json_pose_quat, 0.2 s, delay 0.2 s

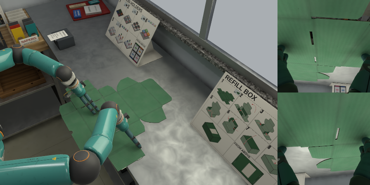R 643 -149 5, 34 6 -94, -4 100 5, 126, tips 0 -100 127, 12 97 132, -12 97 132. L 568 129 3, 34 -4 -94, -1 100 -4, 126, tips 0 100 127, 12 -98 131, -12 -97 132. Base. Camera 334 -738 948, 37 59 -72, 84 -54 0
{"right": {"position": [0.643, -0.149, 0.005], "rotation": [0.175, -0.017, 0.984, 0.028], "gripper": 0.126, "thumb": [0.000, -0.100, 0.127], "index": [0.012, 0.097, 0.132], "middle": [-0.012, 0.097, 0.132]}, "left": {"position": [0.568, 0.129, 0.003], "rotation": [0.174, -0.009, 0.984, -0.020], "gripper": 0.126, "thumb": [0.000, 0.100, 0.127], "index": [0.012, -0.098, 0.131], "middle": [-0.012, -0.097, 0.132]}, "base": [0.000, 0.000, 0.000]}

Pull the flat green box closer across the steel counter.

{"right": {"position": [0.637, -0.137, 0.024], "rotation": [0.161, -0.014, 0.986, 0.031], "thumb": [0.000, -0.076, 0.142], "index": [0.012, 0.077, 0.142], "middle": [-0.012, 0.077, 0.142]}, "left": {"position": [0.570, 0.137, 0.025], "rotation": [0.174, -0.022, 0.984, -0.042], "thumb": [0.000, 0.073, 0.143], "index": [0.012, -0.077, 0.143], "middle": [-0.012, -0.075, 0.144]}}
